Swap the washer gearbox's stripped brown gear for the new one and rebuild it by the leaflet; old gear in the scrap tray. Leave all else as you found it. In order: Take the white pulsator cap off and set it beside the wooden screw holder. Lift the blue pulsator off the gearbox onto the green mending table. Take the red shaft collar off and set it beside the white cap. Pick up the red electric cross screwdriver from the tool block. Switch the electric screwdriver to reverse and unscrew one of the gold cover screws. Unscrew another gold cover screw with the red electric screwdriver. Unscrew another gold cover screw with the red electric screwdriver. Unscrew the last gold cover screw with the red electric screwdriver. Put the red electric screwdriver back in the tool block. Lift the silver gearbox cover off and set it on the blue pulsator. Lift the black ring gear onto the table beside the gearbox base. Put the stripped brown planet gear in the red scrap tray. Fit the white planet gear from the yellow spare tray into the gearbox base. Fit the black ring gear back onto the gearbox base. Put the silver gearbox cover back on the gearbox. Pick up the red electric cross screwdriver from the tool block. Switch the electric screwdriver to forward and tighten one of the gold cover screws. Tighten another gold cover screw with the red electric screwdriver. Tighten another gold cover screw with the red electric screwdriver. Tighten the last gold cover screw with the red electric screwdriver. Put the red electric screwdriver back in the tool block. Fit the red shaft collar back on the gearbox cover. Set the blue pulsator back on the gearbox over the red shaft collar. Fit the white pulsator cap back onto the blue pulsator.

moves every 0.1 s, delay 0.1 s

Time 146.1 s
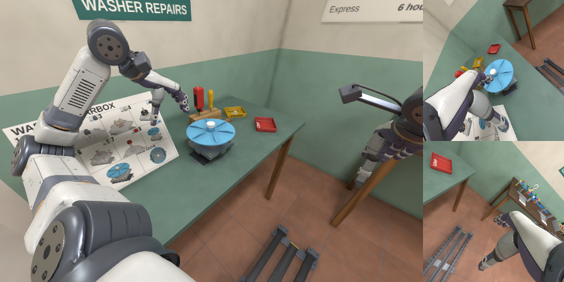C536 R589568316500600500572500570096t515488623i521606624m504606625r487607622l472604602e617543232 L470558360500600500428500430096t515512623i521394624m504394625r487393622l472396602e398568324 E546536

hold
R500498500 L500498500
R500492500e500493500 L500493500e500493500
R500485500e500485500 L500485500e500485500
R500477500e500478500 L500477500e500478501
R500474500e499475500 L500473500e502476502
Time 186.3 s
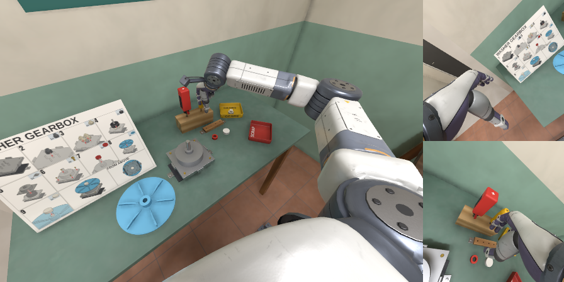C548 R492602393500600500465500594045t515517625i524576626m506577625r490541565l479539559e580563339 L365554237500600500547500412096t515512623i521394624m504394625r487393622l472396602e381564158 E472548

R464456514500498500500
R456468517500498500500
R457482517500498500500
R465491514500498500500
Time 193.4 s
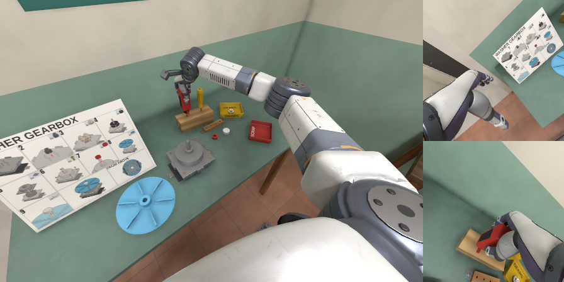C548 R468607409500600500446500584036t516521624i520572626m504572625r487569622l472568609e552565345 L366554238502600501546500411096t515512623i521394624m504394625r487393622l472396602e380564158 E472548

Ri500482495 L501507509502503494500e497508506
L501509510503504493500e498508505
L502510512503505492500e498508505
L503510513504505492500e498509506
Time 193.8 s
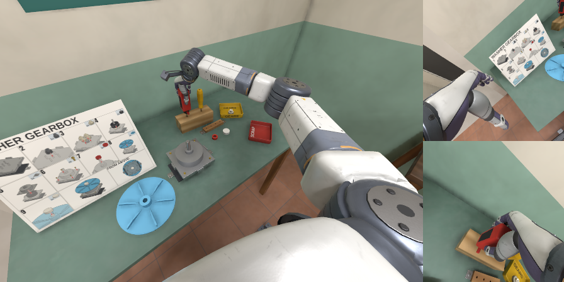C548 R468607409500600500446500584036t516521624i521572626m504572625r487569622l472568609e553565345 L366558241510599503542499409096t515512623i521394624m504394625r487393622l472396602e380567160 E472548

Rt500530490r500495498 L504510515504506491500e497509508
L504510517504506490500e496510509
Rt500531490i499481495m501491497 L505510519504507490500e495510511
Rt501532490 L506510521505507490500e495510512
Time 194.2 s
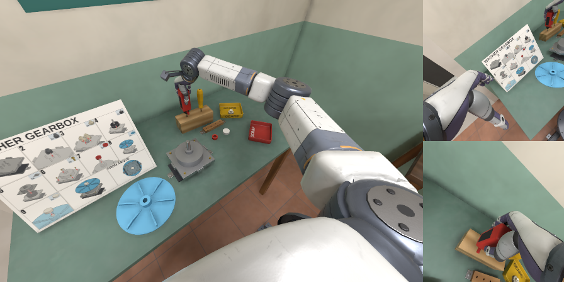C548 R468607409500600500446500584036t515521624i521572625m504572625r487569622l472568609e552565345 L368562247522597507534499406096t515512623i521394624m504394625r487393622l472396602e379571162 E472548

L507510522505507489500e495510512
Rt501533489r501495499 L508509523505507489500e494509515
Ri500480495 L508508524505507489500e494509515
L509507525505507489500e494508516
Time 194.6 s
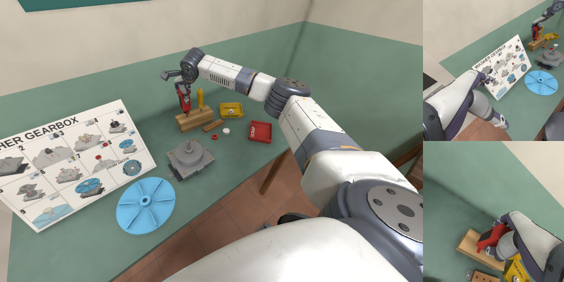C548 R468607409500600500446500584036t515521624i520572625m504572625r487569622l472568609e553565345 L371565256537592510525500403096t515512623i521394624m504394625r487393622l472396602e376574167 E472548

L510507525504507489500e494507516
L511506526504508490500e493506518
L511505526504507490500e493504518
L512504526503507491500e493503518
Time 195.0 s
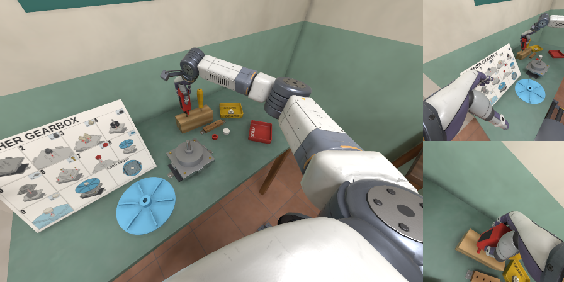C548 R468607409500600500446500584036t515521624i521572626m504572625r487569622l472568609e553565345 L376567266551586510515503401096t515512623i521394624m504394625r487393622l472396602e374576174 E472548

L512504525503506491500e494502518
L511503525503506492500e494501518
L511503523502505492500e494500517
L511502522502505493500e494498516
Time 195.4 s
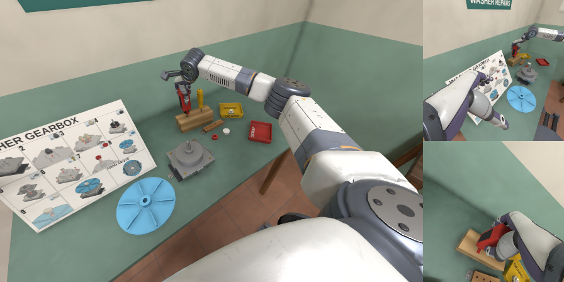C548 R468607409500600500446500584036t515521624i521572626m504572625r487569622l472568609e553565345 L381569275561579509507506400096t515512623i521394624m504394625r487393622l472396602e371577181 E472548

L510502521501504494500e495498514
L509501520501504494500e495495514
L508501517500503495500e495493513
L507500515500502496500e496494510
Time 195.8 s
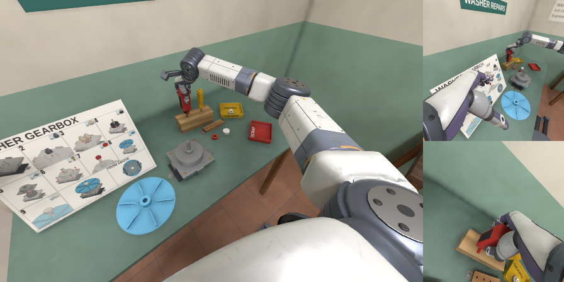C548 R468607409500600500446500584036t515521624i521572626m504572625r487569622l472568609e553565345 L385569283568573505501507400096t515512623i521394624m504394625r487393622l472396602e369576187 E472548

L506500513500502497500e497496508
L505501512500502497500e497495508
L504501511e497494507
L503501508500501498500e498496505
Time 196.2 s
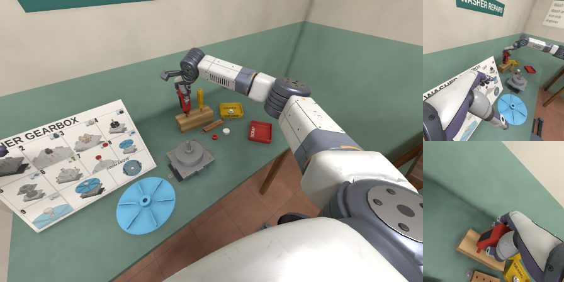C548 R468607409500600500446500584036t515521624i521571626m504572625r487569622l472568609e553565345 L388569289572569503498507400096t515512623i521394624m504394625r487393622l472396602e367574191 E472548

L503500506e499498503
L502500504e499498503
L501500503500500499500e499497502
Le500500500
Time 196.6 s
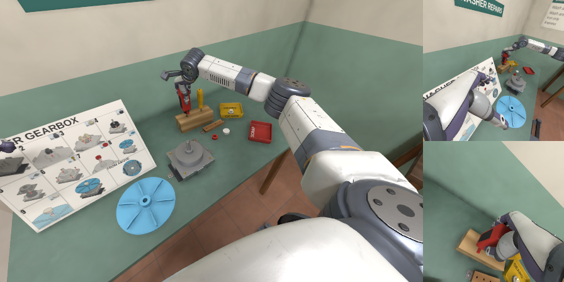C548 R468607409500600500446500584036t515521624i521571626m504572625r487569622l472568609e553565345 L389569291573568502497507400096t515512623i521394624m504394625r487393622l472396602e367572193 E472548

hold
hold
hold
R500487500
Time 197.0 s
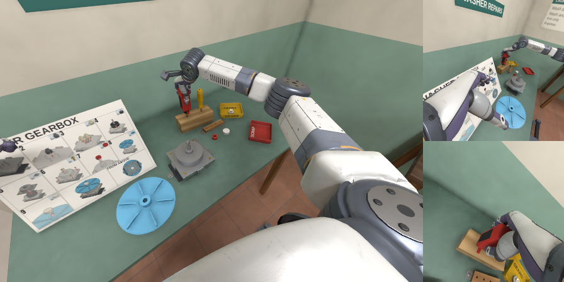C548 R468607409500600500446500584036t515521624i521571626m504572625r487569622l472568609e553565345 L389569292574567502497507400096t515512623i521394624m504394625r487393622l472396602e367572193 E472548

R500472500
R499456500
R500450497 L502500499
R501452486 L512507503501497496500
